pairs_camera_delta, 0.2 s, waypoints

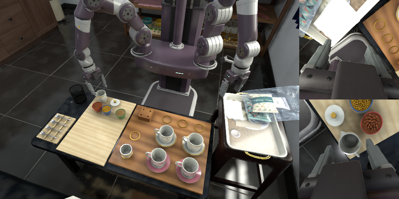R -298 -63 1049, 23 80 55, -66 55 -51, 74. L 385 -40 854, 1 69 73, -93 27 -24, 78. Base. Camera 822, -1 -69 -73

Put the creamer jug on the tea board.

R: position x=+1 y=+5 z=+4 rotation rx=+0.1 ry=+0.0 rz=+0.1 | L: position x=+0 y=+0 z=+0 rotation rx=+0.1 ry=-0.1 rz=+0.1 | base forward=+0 left=+0 turn_left=+0.0
